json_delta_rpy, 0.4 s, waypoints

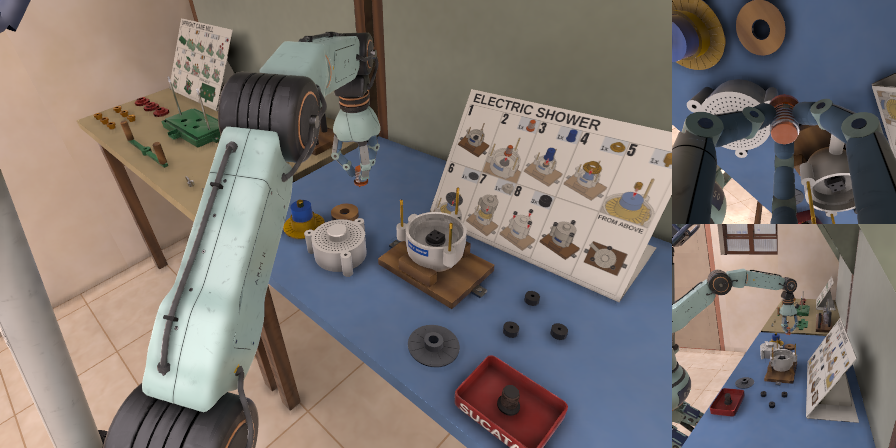R 567 225 153, 1 1 -100, 39 -92 -1, 17, tips 0 -16 145, 15 8 146, -14 9 146. Camera -94 -310 658, 58 55 -60, 62 -77 -11

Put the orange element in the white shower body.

{"arm": {"position": {"x": -19.7, "y": -114.9, "z": 73.2}, "rotation": {"roll": -0.3, "pitch": 0.0, "yaw": 18.6}, "grip": 0.02, "thumb": {"thumb_x": 0.0, "thumb_y": 18.3, "thumb_z": -9.9}, "index": {"index_x": -23.8, "index_y": -13.0, "index_z": -15.7}, "middle": {"middle_x": 24.0, "middle_y": -14.0, "middle_z": -16.5}}}
